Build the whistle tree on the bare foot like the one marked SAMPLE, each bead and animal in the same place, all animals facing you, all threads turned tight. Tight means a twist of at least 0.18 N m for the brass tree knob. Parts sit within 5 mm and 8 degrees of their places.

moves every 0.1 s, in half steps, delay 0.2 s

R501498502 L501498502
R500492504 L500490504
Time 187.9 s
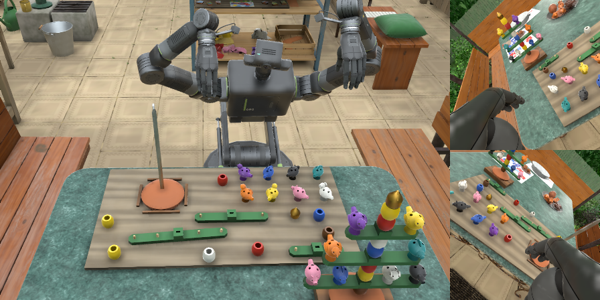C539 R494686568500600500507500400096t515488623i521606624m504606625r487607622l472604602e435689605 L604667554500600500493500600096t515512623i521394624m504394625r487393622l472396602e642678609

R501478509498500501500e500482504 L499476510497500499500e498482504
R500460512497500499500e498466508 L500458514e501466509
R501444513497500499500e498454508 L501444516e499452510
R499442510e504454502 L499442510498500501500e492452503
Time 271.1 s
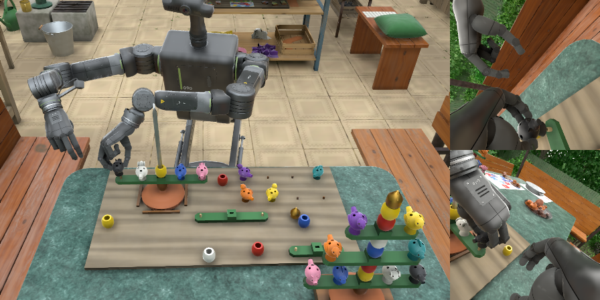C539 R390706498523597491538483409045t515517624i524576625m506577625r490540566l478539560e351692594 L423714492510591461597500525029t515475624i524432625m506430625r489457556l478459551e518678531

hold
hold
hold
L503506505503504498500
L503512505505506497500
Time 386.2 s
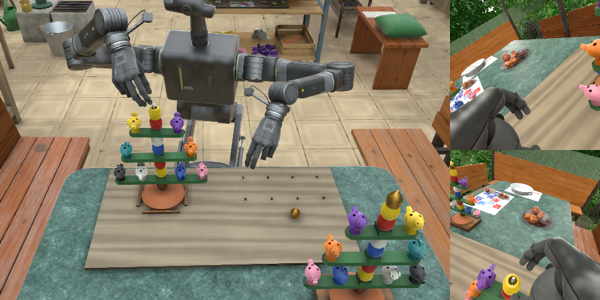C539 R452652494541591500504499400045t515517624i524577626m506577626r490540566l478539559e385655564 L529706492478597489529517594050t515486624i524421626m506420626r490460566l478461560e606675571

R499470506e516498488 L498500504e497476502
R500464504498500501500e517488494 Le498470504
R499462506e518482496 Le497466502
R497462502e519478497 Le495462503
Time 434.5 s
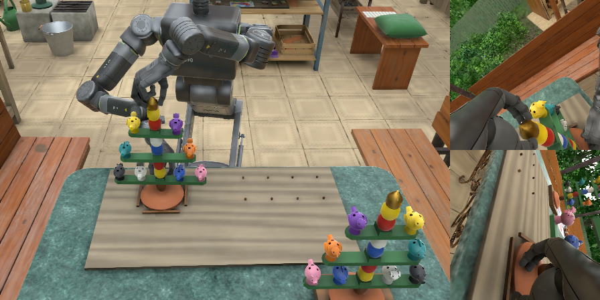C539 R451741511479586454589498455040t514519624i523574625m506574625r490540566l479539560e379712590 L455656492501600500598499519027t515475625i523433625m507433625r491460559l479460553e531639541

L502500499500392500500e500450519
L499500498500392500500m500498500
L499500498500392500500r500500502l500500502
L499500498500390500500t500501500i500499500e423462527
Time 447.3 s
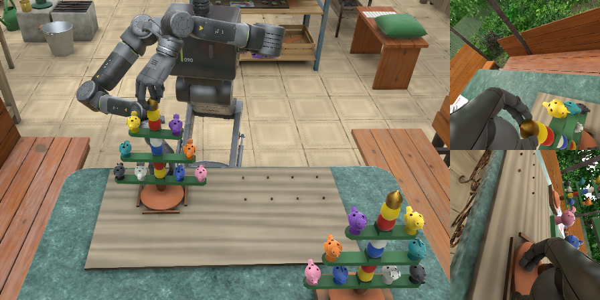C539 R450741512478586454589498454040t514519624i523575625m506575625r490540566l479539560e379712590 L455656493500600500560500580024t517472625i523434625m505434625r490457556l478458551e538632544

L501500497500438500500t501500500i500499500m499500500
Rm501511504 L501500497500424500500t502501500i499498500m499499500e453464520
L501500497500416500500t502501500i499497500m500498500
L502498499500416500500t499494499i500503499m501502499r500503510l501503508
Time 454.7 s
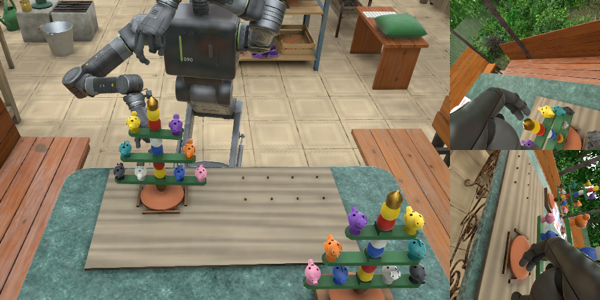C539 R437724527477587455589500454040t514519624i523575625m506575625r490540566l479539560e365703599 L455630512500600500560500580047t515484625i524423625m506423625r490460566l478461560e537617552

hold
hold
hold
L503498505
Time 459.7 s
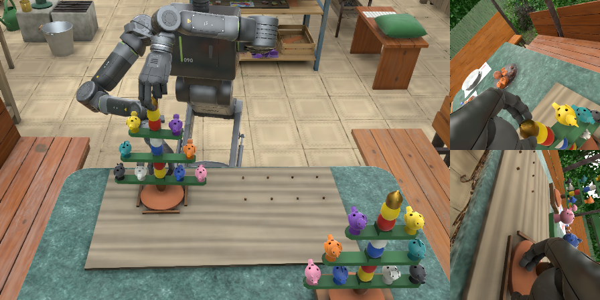C539 R450740510477587456589500454040t514519624i523574625m506575625r490540566l479539560e380711588 L455656493500600500525500597024t515472624i523433625m506434625r490457555l478458551e533626546

R498514501i501502501
Ri501503501m500501501
R497514499
Ri501505501
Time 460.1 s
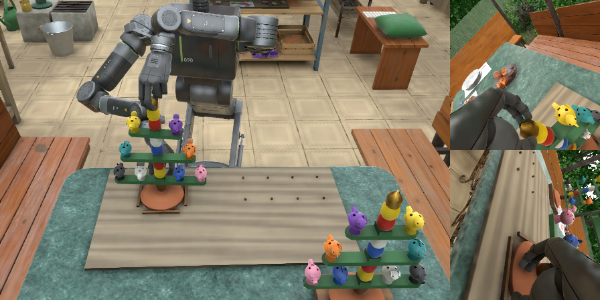C539 R450740510478586455589499454038t514519624i523572625m506573625r490540566l479539560e380712589 L455656493500600499525500597024t515472624i524433625m506434625r490457555l478458551e533626546

Rm500502501
Ri502506501m500503501
hold
Ri502507501
Ri501507501m501504502 L503496501500498500500
Ri501507501 L503496501500492500500
R496514498i501507501 L503496501500486500500
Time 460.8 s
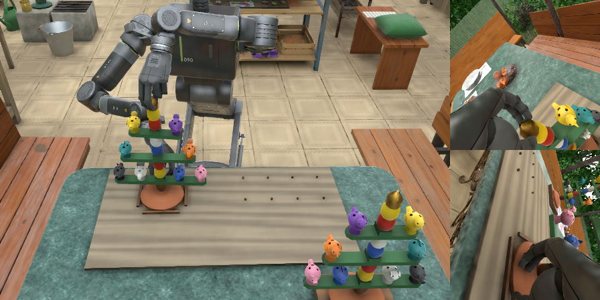C539 R451740511478586454589498454038t515520624i524572625m506573625r490540566l479539560e380712589 L455656493500600499525500597024t515472624i524433625m506434625r490457555l478458551e533626546

Ri500507501m501505502 L503496501500482500500
L502496499500484500500e486488509
Rm500506502 L503496498500502500500
L504496500500518500500
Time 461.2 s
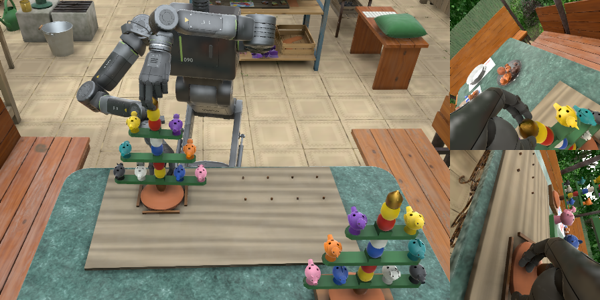C539 R451740511479586454589498455039t515520624i524574625m507573625r490540566l479539560e379712589 L455656493500600499519500598024t514472624i524433625m506433625r490457555l478458551e531626547

L504496500501518502500
Rm500506502 Lt504475491i498514496m500513495
R497514495
Rm500507502
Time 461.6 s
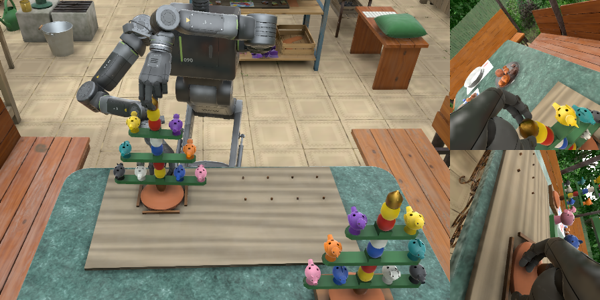C539 R451740511479586454589498455039t515520624i524574625m506573625r490540566l479539560e379712589 L455656493500600500523500597024t515471624i524433625m506433625r490457555l478458551e533626547

hold
L502496499500492500500
Rm500508502 L502496499500474500500
L502496499500480500500
L502496499500508500500
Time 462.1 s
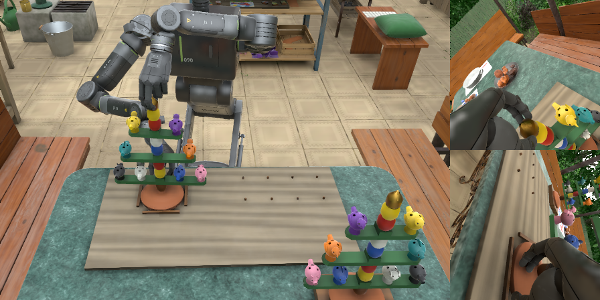C539 R451740511479586454589498455039t515520624i524574625m506573625r490540566l479539560e379712589 L455656493500600500523500597024t515472624i524433625m506433625r490457555l478458551e532626547

Rm500508502 L504496500500522500500
Rm500508502
Rm500509502 L502496499500504500500t503476492i498513496
hold
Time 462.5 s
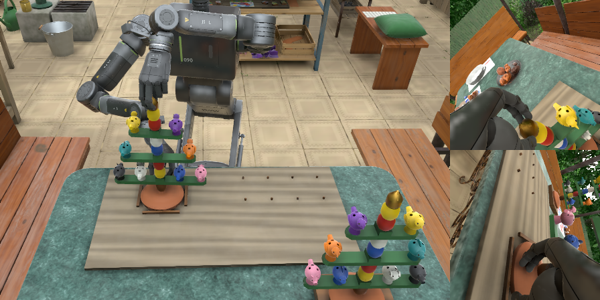C539 R451740511479586454589498455039t515520624i524574625m506573625r490540566l479539560e379712589 L455656493500600500521500598024t515472624i524433625m506433625r490457555l478458551e532626547

hold
Rm501510502
hold
hold
L502496496
hold
Rm500510502 Lt502477492m500512495
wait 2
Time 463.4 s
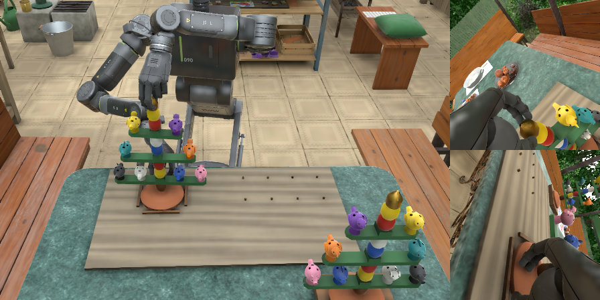C539 R450740511479586454589498455040t515520624i524575625m506574625r490540566l479539560e379712589 L455656493500600500523500597024t515472624i524433625m506433625r490457555l478458551e532626547

L502496499500482500500
L502496499500470500500
Rm500511503 L501496497500490500500
L503496498500520500500e515500498
Rm500510503 L505496497501524502500t506476492i498511497
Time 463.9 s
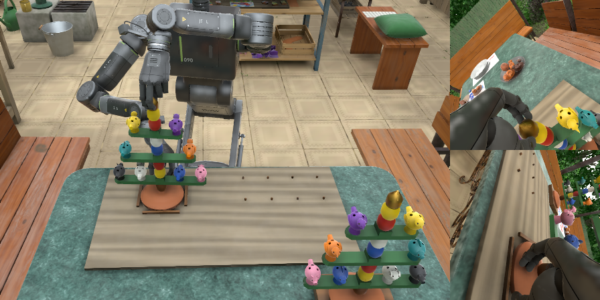C539 R450740511479586454589498455040t515520624i524575625m506574625r490540566l479539560e379712589 L455656493500600500511500599024t513472624i524434625m507433625r490457555l478458551e530625547

L503496498
Ri501505502 L502496499500502500500
Ri501505501
hold
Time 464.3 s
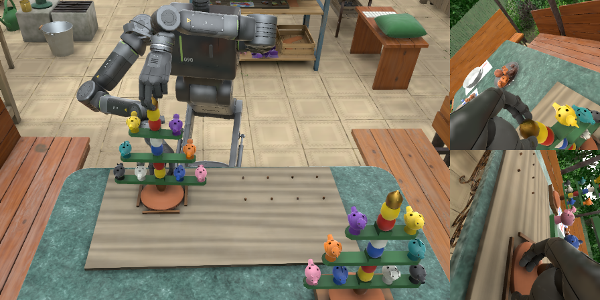C539 R451740511478586454589498455040t515520624i524575625m506574625r490540566l479539560e379712589 L455656493500600500523500597024t516472624i524433625m506433625r490457555l478458551e532626547

L501496497500490500500
L502496499500470500500
L502496499500476500500
L502496499500510500500
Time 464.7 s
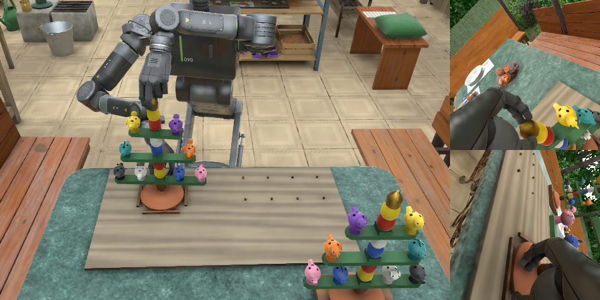C539 R451740511479586454589498455040t515520624i524574626m506574625r490540566l479539560e379712589 L455656493500600500518500598024t515472624i524433625m506433625r490457555l478458551e532626547

L503496498500528500500t506477493
Ri501504500 L503496498500520500500
hold
Rm500511503
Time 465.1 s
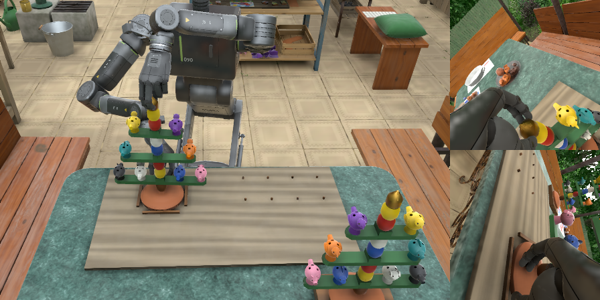C539 R451740511479586454589498455040t515520624i524574626m506574625r490540566l479539560e379712589 L455656493500600500522500598024t516472624i524433625m506433625r490457555l478458551e532626547

Lt502478493m499511496
L502498499500496500500
L502498499500476500500
Ri500504501 L502496499500462500500e471482514
Rm500512503 L502496499500488500500
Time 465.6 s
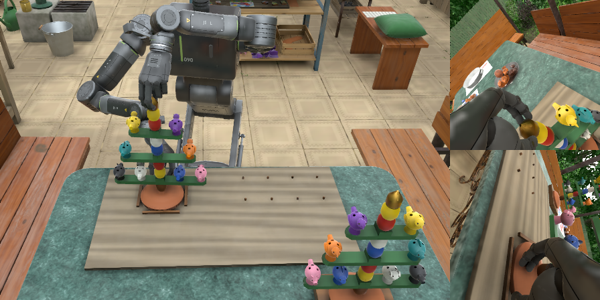C539 R451740511478586454589498455040t515520624i524575625m506574625r490540566l479539560e379712589 L455656493500600500522500597024t516472624i524433625m506434625r490457555l478458551e532626547

L503498498500526500500t506479493
L505498497501530502500
Lt505480494i498511497m500511495
L502496499500502500500t503479493
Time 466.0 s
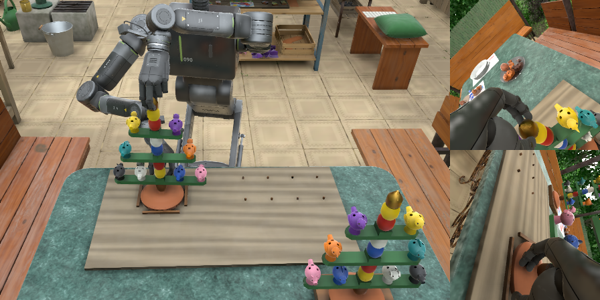C539 R450740511479586454589498455040t515520624i524575626m506575625r490540566l479539560e379712589 L455656493501600500513500599024t513472624i524434625m505433625r490457555l478458551e531625547

hold
Ri500503500 Lt502482494i499510497m500509496
L502498499500486500500t502481494
L502498499500462500500
